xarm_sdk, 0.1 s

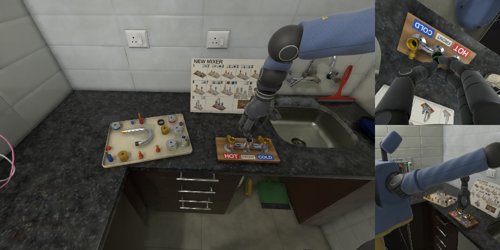R 579 -327 120, 0 0 -100, -29 96 0, 0, tips 0 -10 177, 15 11 179, -15 8 177. Base. Head -6 44. Camera 137 -15 619, 71 -7 -70, -10 -99 0
arm.set_servo_cartesian([579.2, -327.1, 120.1, 179.8, 0.1, -163.2])
arm.set_gripper_position(0)
arm.move_thumb(0.0, -10.1, 176.6)
arm.move_index(15.2, 11.0, 178.8)
arm.move_middle(-15.2, 7.9, 177.1)
base.move(0.0, 0.0, 0.0)
head.move(-5.9, 43.9)

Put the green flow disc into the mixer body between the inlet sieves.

arm.set_servo_cartesian([579.2, -327.0, 120.1, 179.8, 0.1, -163.2])
arm.move_thumb(0.0, -6.9, 175.4)
arm.move_index(15.2, 5.8, 176.5)
arm.move_middle(-15.2, 8.0, 177.0)
head.move(-5.7, 43.9)
